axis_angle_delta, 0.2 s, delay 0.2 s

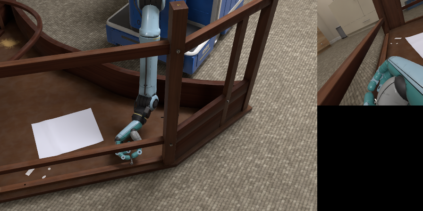R 975 313 72, 58 62 -53, 71 -71 -5, 0, tips 21 42 128, 22 65 130, 8 52 85, -12 48 76, -25 47 69. Camera 1666 823 1287, -60 -34 -72, -51 86 2

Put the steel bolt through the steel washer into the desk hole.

position: 0.0 0.0 -0.1; thumb: 0.0 0.2 -0.1; index: 0.0 -0.1 -0.1; middle: 0.0 0.0 0.0; ring: 0.0 0.0 0.0; little: 0.0 0.0 0.0
